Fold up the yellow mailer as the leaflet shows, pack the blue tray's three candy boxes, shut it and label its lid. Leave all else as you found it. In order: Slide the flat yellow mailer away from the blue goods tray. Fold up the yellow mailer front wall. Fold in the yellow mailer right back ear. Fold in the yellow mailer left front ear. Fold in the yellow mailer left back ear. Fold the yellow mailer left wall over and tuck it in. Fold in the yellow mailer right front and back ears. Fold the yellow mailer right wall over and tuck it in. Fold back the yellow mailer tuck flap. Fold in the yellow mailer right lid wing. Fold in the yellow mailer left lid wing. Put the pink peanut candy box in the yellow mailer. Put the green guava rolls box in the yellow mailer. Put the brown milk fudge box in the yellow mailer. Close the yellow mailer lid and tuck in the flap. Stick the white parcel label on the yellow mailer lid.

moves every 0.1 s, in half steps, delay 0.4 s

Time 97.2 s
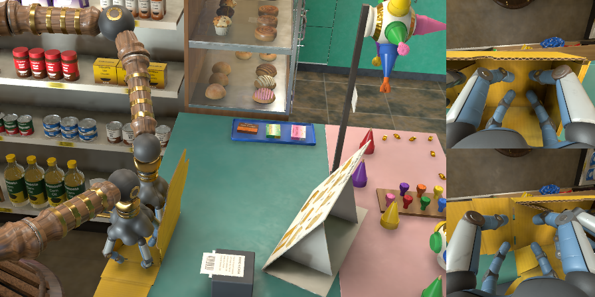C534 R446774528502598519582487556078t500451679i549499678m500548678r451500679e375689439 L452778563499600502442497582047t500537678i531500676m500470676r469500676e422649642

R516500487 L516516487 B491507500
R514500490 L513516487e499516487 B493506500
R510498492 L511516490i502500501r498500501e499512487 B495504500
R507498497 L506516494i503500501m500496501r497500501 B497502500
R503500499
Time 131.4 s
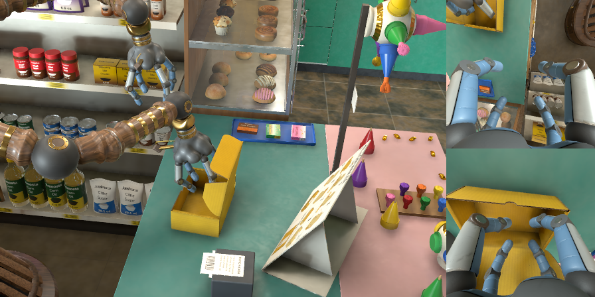C534 R490757592524597498576482562060t500460679i539500679m500539679r461500679e404684514 L449712652517599499426512433106t500563679i563500679m500437679r438500679e370646734

R370454480498478513500 L485478531514486511500e513474484
R370454480498478513500 L486482529511488509500e507478490
R370454480497478512500e489484455 L486484525510488507500e504482491
R373454479497478512500e496458455 L485482523510488507500
R384456480500482512500e501436458 L487486516507492504500
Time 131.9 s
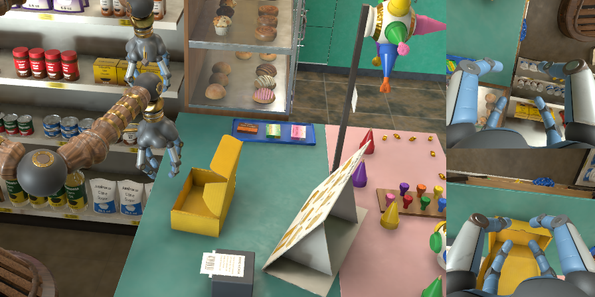C534 R458742587511599500569492572060t500460679i539500679m500539679r461500679e402683497 L444706662503599516438515423106t500563679i563500679m500437679r438500679e373632730

R401464483499486509500e502442468 L494494506503498502500
R432478487499492509500e499472483 L498498499502500501500
R471490493e499494497
Re500500500 L499498497
R498500496
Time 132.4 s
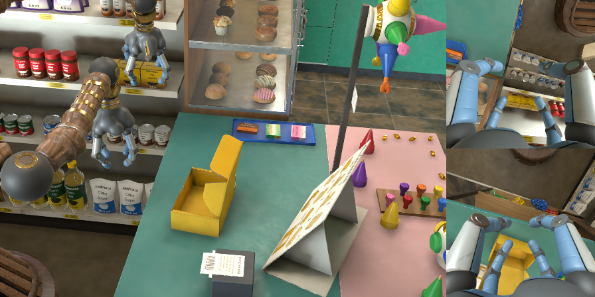C534 R425730582503600500554498584060t500460679i539500679m500539679r461500679e399674482 L440702669496597523445517418106t500563679i563500679m500437679r438500679e373626729

hold
hold
R495498497
R496498495 L495498497
hold
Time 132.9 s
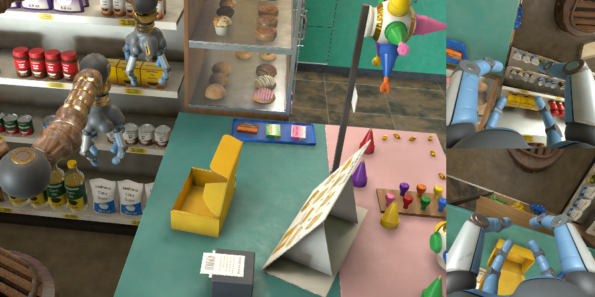C534 R419728581500600500552500585060t500460679i539500679m500539679r461500679e399670480 L441702669495597524445517418106t500563679i563500679m500437679r438500679e373626729

L497496498
hold
hold
hold
B503500498
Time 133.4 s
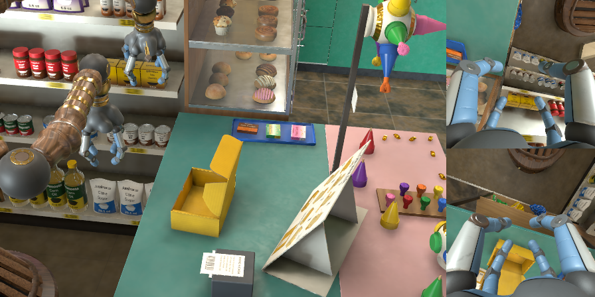C534 R418728581500600500552500585060t500460679i539500679m500539679r461500679e399670479 L440702669495597524445517418106t500563679i563500679m500437679r438500679e373626729

B509500494
L499500497 B515500490
R502502497 B520500486
B526500482
B531500478
B534500475
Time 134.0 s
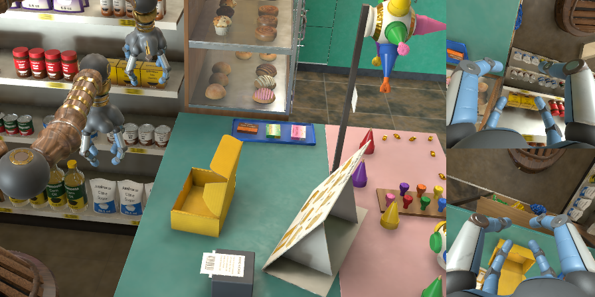C534 R419728580500600500553500585060t500460679i539500679m500539679r461500679e399670478 L442701668496597524444517419106t500563679i563500679m500437679r438500679e376626728

B537499473
B540499471
B542500470
B543500469
B544499469
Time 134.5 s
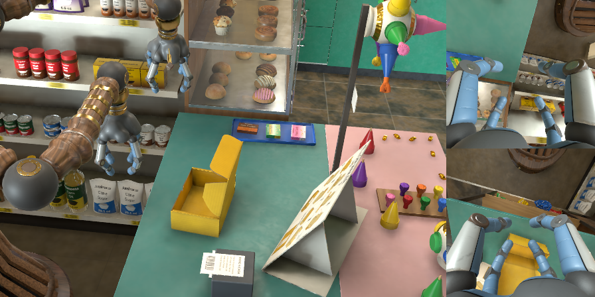C534 R434728569500600500559500581060t500460679i539500679m500539679r461500679e406670469 L464702655497597524438517423106t500563679i563500679m500437679r438500679e401626720

R497498498 B543499469
B541499470
B539499472
B536500474
B532500477
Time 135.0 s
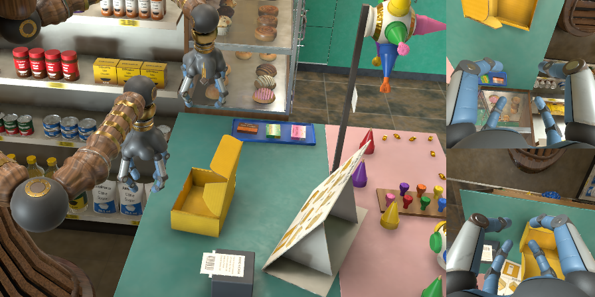C534 R455728549500600500568500573060t500460679i539500679m500539679r461500679e415670453 L494702631500597524430517431106t500563679i563500679m500437679r438500679e440626703

B528500480
B523500484
B518500487
B512500491
B506500496
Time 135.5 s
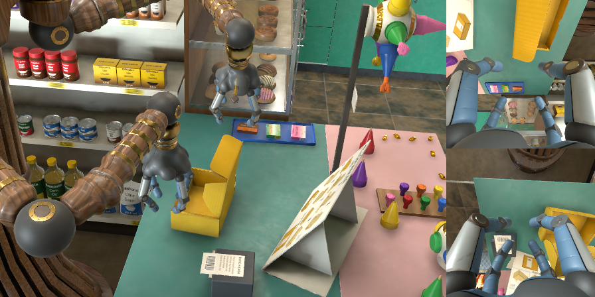C534 R471728529500600500576500565060t500460679i539500679m500539679r461500679e421670438 L519702606503597524423517439106t500563679i563500679m500437679r438500679e472626684

hold
hold
hold
hold
hold
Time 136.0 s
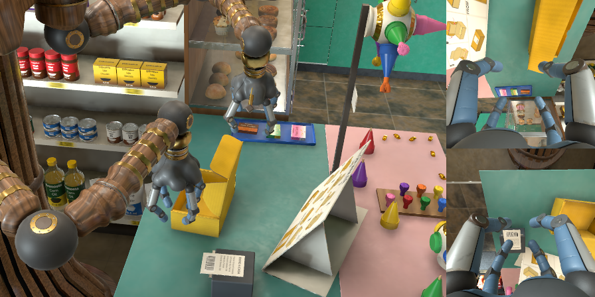C534 R477728520500600500578500562060t500460679i539500679m500539679r461500679e423670432 L528702595503597524420517442106t500563679i563500679m500437679r438500679e485626675

hold
hold
hold
L515516539
L538536577
